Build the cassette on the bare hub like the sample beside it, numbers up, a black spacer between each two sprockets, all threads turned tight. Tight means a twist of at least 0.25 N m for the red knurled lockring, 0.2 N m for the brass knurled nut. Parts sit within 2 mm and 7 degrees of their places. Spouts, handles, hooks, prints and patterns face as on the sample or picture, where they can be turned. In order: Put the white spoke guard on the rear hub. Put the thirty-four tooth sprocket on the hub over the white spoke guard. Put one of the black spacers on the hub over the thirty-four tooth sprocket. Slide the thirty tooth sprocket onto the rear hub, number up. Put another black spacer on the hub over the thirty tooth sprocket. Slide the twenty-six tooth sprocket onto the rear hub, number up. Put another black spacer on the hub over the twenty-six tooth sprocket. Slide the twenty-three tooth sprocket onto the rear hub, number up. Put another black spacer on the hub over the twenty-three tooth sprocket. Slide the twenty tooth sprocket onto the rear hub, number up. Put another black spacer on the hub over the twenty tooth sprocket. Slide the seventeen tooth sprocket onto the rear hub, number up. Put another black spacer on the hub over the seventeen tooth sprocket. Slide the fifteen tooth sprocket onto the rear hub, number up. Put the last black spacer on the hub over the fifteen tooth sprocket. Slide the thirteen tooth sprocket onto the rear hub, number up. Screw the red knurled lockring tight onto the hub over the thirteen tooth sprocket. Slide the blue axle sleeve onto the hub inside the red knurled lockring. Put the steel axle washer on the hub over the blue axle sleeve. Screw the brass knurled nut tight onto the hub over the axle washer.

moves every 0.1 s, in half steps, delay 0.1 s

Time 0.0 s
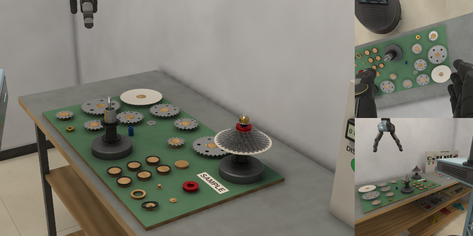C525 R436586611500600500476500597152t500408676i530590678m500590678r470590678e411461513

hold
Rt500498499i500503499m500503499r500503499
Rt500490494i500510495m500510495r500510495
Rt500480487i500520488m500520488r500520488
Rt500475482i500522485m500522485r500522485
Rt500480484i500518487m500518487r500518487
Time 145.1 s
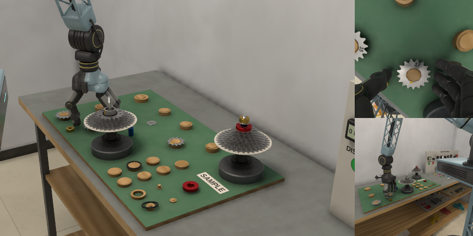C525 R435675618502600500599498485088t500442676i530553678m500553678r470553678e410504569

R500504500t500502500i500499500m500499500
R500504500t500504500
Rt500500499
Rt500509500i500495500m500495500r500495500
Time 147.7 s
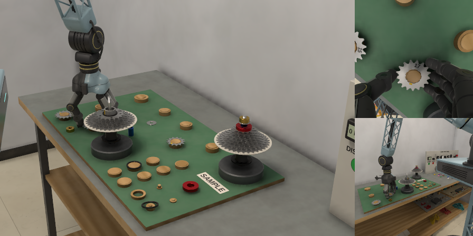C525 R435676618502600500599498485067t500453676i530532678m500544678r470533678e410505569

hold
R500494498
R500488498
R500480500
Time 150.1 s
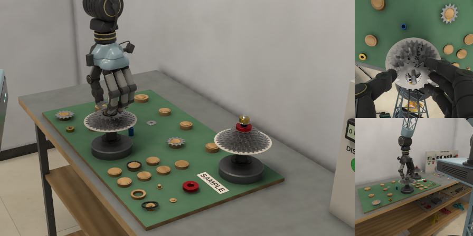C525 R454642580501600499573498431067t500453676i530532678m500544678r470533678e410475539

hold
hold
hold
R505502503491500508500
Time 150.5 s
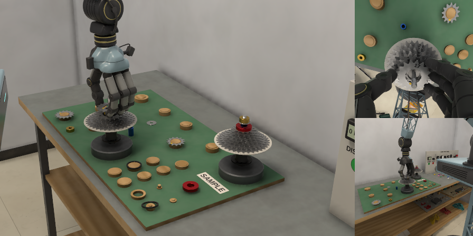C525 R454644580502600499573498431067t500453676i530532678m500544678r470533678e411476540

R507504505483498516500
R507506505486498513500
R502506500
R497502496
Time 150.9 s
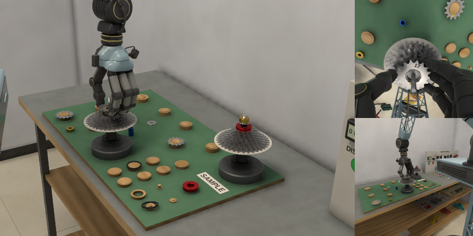C525 R455645581494599491574498432067t500453676i530532678m500544678r470533678e413479544

hold
R500502500
R498500498
R497500496503500495500
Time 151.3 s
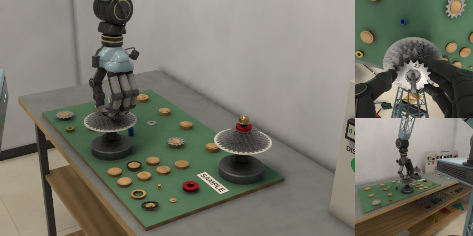C525 R455645581494599491573498432067t500453676i530532678m500544678r470533678e413479544

R498500498507500493500
R497502496509500492500
R499502496509500492500
R500502498507500495500
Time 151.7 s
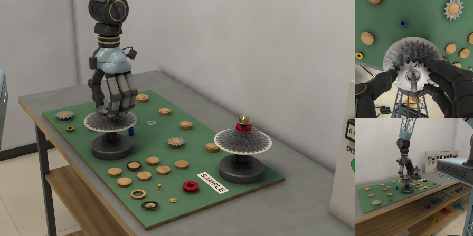C525 R454645580498600495573498432067t500453676i530532678m500544678r470533678e412478543

hold
R500500500502500500500
hold
R500500500
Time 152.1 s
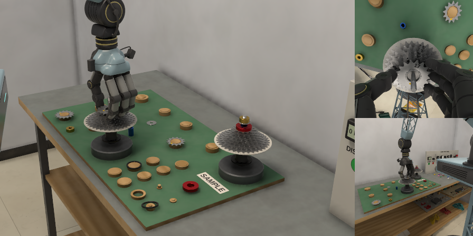C525 R454646580501600498573498432067t500453676i530532678m500543678r470533678e412477542

hold
Rt500503500i500499500
Rt500496503i500512504m500505502r500506501
Rt500481505i500538505m500518504r500538504
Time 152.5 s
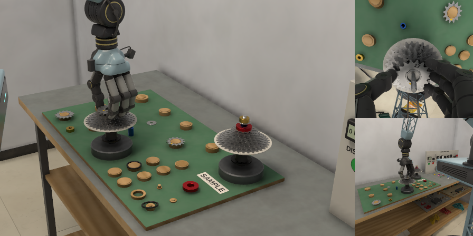C525 R454646580501600498573498432068t500453676i530532678m500544678r470533678e412477542

Rt500467503i500573490m500537502r500575490
Rt500461498i500570482m500538498r500570484
Rt500471496i500545481m500523497r500550477
Rt500486497m500513497
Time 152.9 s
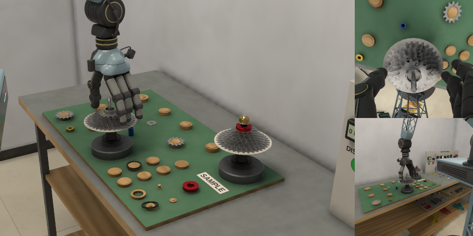C525 R454646580501600498573498432131t500423680i530599674m500577681r470599674e412477542

Rt500494497i500507495r500513490
Rt500496498i500508494
Rt500499499i500512490m500499500
R502492498500502500500t500504500m500495500
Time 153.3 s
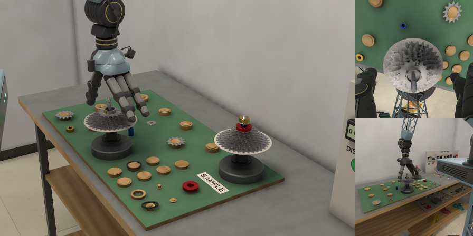C525 R454646580501600498573498432152t500409676i530616664m500590678r470624657e412477542

R501480496500504500500t500508500m500492500
R505460493500510500500t500510499m500490499
R510448488500518500500t500510499m500490499
R516452478500530500500t500509499m500490499
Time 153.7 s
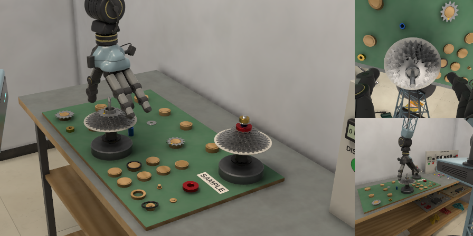C525 R455640580501600498570498428138t500418676i530624657m500579678r470625657e409473537

R521464471500538500500t500507500m500490500
R524482469500546500500t500506500m500490500
R526492466500548500500t500507500m500489500
R527498464500550500500t500507500m500489500
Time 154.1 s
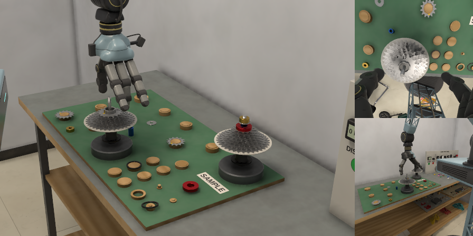C525 R459634573500600499546499411117t500426676i530625657m500566678r470625657e407470533

R527500464500550500500t500508500m500489500
R525508464500550500500t500508499m500489500
R527518464500550498500t500509500m500489500
R527532464502550498500t500509500m500488495
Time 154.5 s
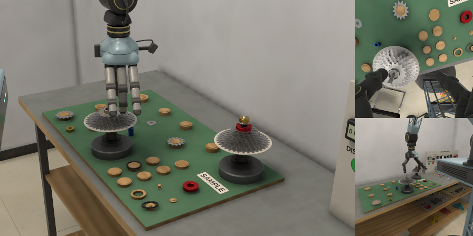C525 R465635566499600499510499401094t500435676i530625657m500553678r470625657e409471534

R525546464502550500500t500509500m500488489
R525566464500548500500t500509500m500489486
R524578467500544498500t500509500
R517584474500536498500t500509498m500496493
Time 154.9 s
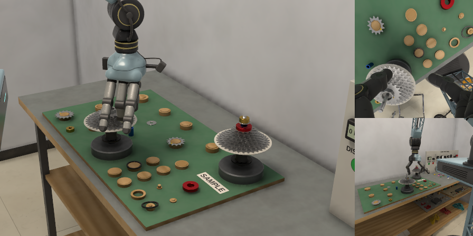C525 R470644560499600500479500402071t500444676i530625657m500538667r470625657e415476539

R512580479500526498500t500510492m500497496
R508570488500514500500t500511487
R503556495502506500500t500511484
R502538498502502500500t500508493m500497499
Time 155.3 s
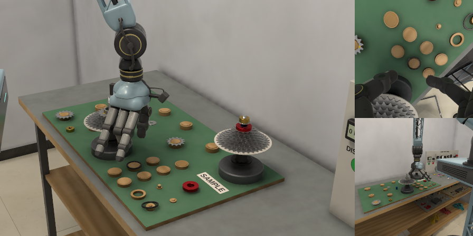C525 R473662556500600500459499409051t500459667i530625657m500533660r470625657e430488547

R499522496t500505502i500497503m500490496r500497503
R498508500t500497502i500500499m500501500r500499500
Rt500500496i500500499m500503501
R500500500t500500496i500502498r500502498
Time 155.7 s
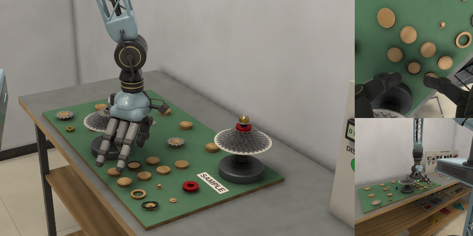C525 R473667555500600500458500409043t500464662i530623658m500529659r470623659e433490547

Rm500502501
R502502500t500501499
R500512498
R500524498
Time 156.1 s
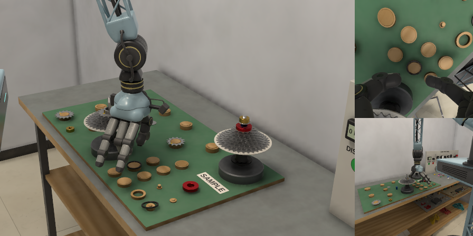C525 R473667555500600500458500409045t500464658i530625656m500533660r470625656e434490547

R500536498
R500542500
R500540500
R500532500
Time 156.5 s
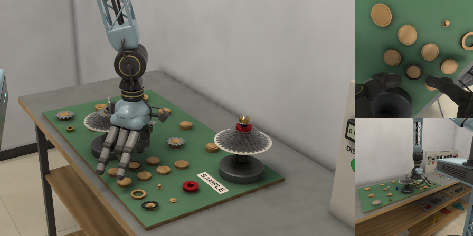C525 R473674555500600500459500409044t500465658i530625656m500533660r470625657e439495548

R500522500
R500512500
R500504500
hold
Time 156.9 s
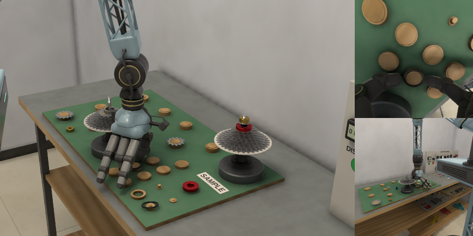C525 R473679555500600500458500409044t500465658i530625656m500533660r470625657e444498549

hold
Rt500505500m500496500
Rt500507500m500495500
Rm500495500
Rt500505500m500495500
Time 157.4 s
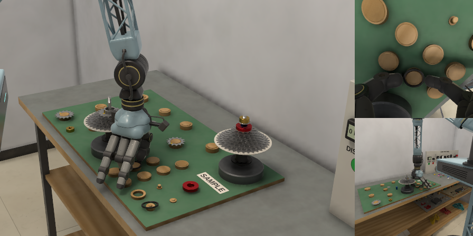C525 R473679555500600500458500409038t500468658i530625656m500530660r470625657e444498548

R500500500m500495500
Rt500499499i500498502m500497499r500499501
Rt500501498i500493506m500495498r500493506
Ri500493506
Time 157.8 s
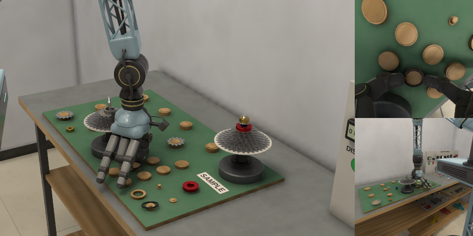C525 R473679555500600500458500409034t500470658i530624657m500527660r470624657e444498548

Rt500504498i500492506m500495498r500492506
Ri500492506r500492506
Ri500492506r500492506
Ri500492505r500492505
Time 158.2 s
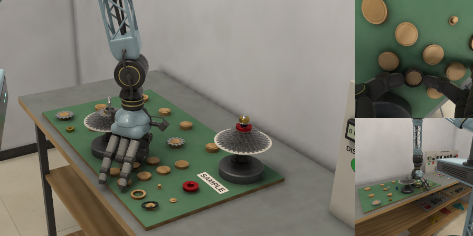C525 R473679555500600500458500409034t500470658i530614665m500527660r470614665e444498548

Ri500492505r500492505
R500498500i500492505r500492505
R500492500i500492504r500492504
R500486500
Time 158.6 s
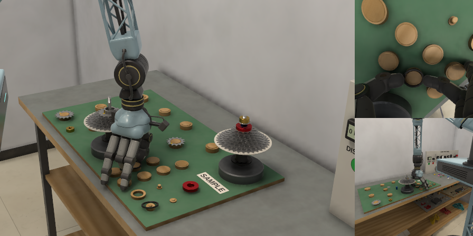C525 R473679555500600500458500409034t500470658i530607670m500527660r470605671e444498548

R500480502
R500466502
R500444500
R500422500
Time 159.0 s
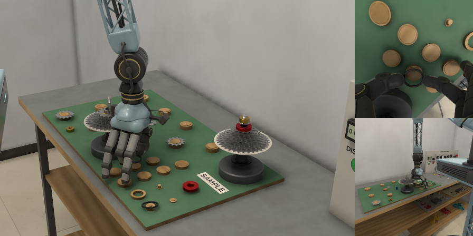C525 R473673555500600500459500409034t500470658i530601673m500527660r470600673e440495548

R498408502e419440482
R492400510e410440477
R484396524e402442477
R469402541e405448474
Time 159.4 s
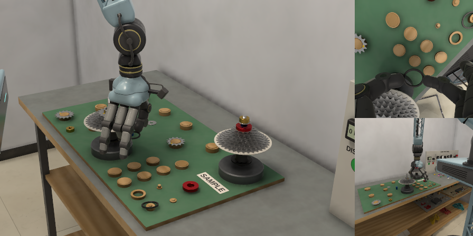C525 R472653557500600501458501409034t500470658i530601673m500527660r470600673e424483544

R457416560498498500500e410458479
R449432571e418472488
R444450579498496500500
R446472574
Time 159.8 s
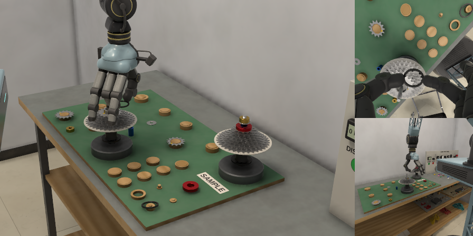C525 R461635571500600500460500408034t500470658i530601673m500527660r470600673e402473539

R457494560500498500500
R469512539
R486528519
R493538507
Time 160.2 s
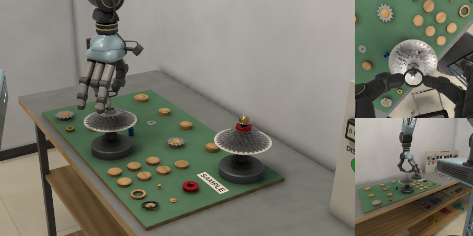C525 R454636580500600500460500408034t500470658i530601673m500527660r470600673e396474542

R500544502
R500540498
R500528498
R500516498
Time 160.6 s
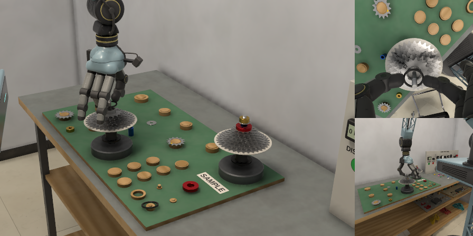C525 R454644581500600500461500408034t500470658i530601673m500527660r470600673e400479547

hold
hold
R500500500
hold
R500500500500500502500
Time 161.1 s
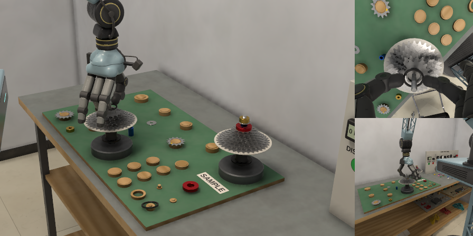C525 R454646580500600500461500408034t500470658i530601673m500527660r470600673e401480548

R502500498504500509500
R504502497506500517500
R505504497506500519500
R504504497506500517500
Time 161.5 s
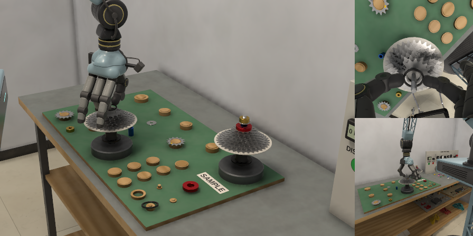C525 R454646580494600502461499408034t500470658i530601673m500527660r470600673e406479547

R502504498506500511500
R502504498504500507500
R498502500
R496500503
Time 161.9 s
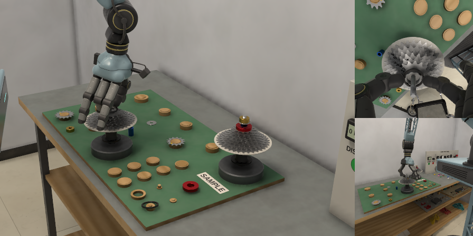C525 R455647580485599505461499408034t500470658i530601673m500527660r470600673e414480545

R496500501500500498500
R498500500499500494500
R498502500496500489500
R496502501493500485500
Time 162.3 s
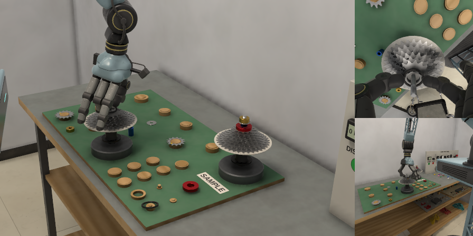C525 R454647580487599504461499408033t500470658i530601673m500527660r470600673e411480546

R496502501493500485500
R498502500495500487500
R500502500496500489500
hold
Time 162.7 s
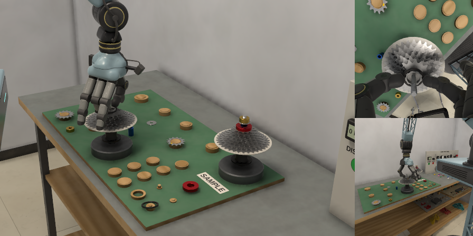C525 R454648580497600500461499408033t500470658i530601673m500527660r470600673e403481549

hold
R502500498
hold
hold
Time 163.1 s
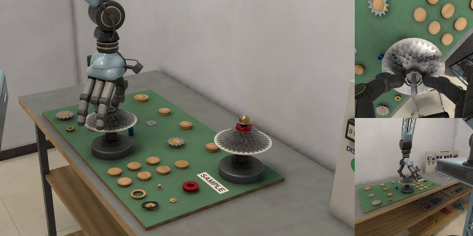C525 R454648580499600499460499408033t500470658i530601673m500527660r470600673e402481549

R500506500
R500510500
R500510500
hold
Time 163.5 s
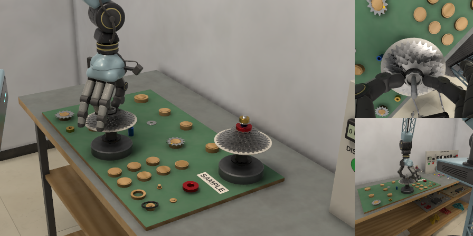C525 R454649580498600499461499408033t500470657i530601673m500527660r470600673e403482550

Rt500502500i500499501m500494498
hold
Rm500495499
Rt500501500i500500499m500499500
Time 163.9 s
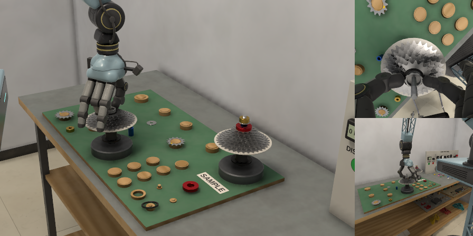C525 R454649580499600499461499408033t500470658i530600674m500527660r470600673e403482550

Rt500500499m500501500
Rt500499500i500501499
Rt500498500m500502500
hold
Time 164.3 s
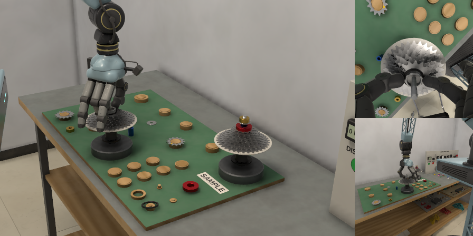C525 R454649580499600499461499408034t500470657i530600673m500527660r470600673e403482550

Rt500496500m500504500
Rt500494501m500506501
Rt500494501m500506501
Rt500495501m500505501
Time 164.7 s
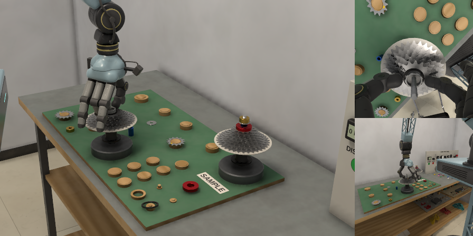C525 R454649580499600499461499408042t500466657i530601673m500531659r470600673e403482550

Rt500496501m500504501
Ri500524484m500502501r500525484
Rt500500501i500524485m500498500r500524484
Rt500504500i500513491m500493498r500514491
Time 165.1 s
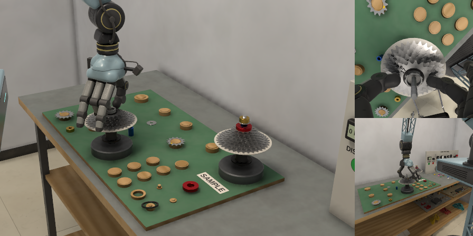C525 R454649580499600499460499408048t500463658i530613665m500534660r470613666e403482550

Rt500507499i500494505m500489497r500494504
Rt500507498i500492506m500490497r500492506
R500498498i500492506m500497499r500492506
R500488500t500496501i500509492m500507502r500510492
